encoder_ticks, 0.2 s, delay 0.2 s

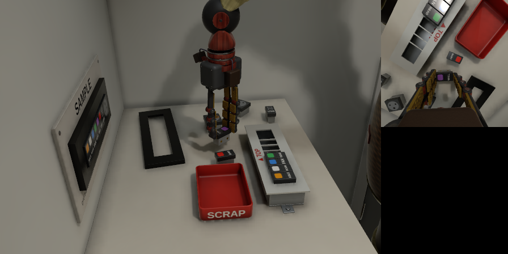R joints -18 23 34 92 0 30 -134, 557 173 76, 1 0 -100, 47 88 1, 46. Torso joints 263. Camera 301 942 544, 35 -79 -50, -92 -38 -5
1842,2305,2437,3095,2049,2393,526,46,263

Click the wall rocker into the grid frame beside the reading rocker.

1832,2248,2424,3131,2051,2427,816,32,263
